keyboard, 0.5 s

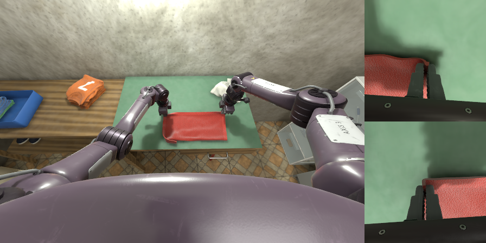R 255 710 475, -1 99 12, 3 12 -99, 3. L -109 735 472, 0 100 2, -3 -2 100, 5. Base. Head 0 60. Camera 759, 0 87 49, 100 0 0

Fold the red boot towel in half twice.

R> d2 r29 s11 i5 e1 L> d3 r33 s11 i5
